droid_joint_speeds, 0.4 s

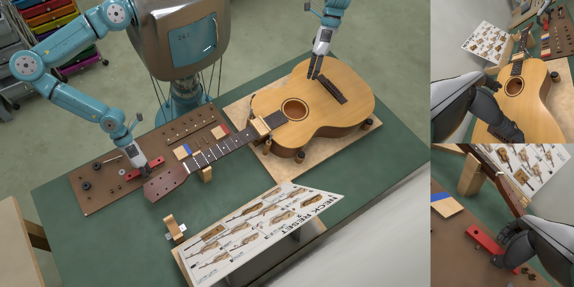R joints 50 86 -74 121 33 -41 62, 416 -386 35, 0 0 -100, 100 0 0, 35, tips 15 22 124, 24 72 125, 6 72 125. L joints 80 76 -63 113 96 -65 -9, 461 303 229, 0 0 -100, -71 71 0, 96, tips 15 12 123, 21 -106 124, 4 -106 125. Torso joints 317. Base. Camera 919 -389 1089, -38 24 -89, 52 85 0

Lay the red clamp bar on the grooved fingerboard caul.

[-0.04, -0.04, -0.02, -0.05, -0.08, 0.04, 0.05, 0.76, 0.000, 0.014, 0.000, 0.000, -0.013, 0.000, 0.000, -0.017, 0.000, 0.00, 0.00, 0.00, 0.00, 0.00, 0.00, 0.00, 0.00, 0.000, 0.000, 0.000, 0.000, 0.000, 0.000, 0.000, 0.000, 0.000, 0.000, 0.000, 0.000, 0.000]
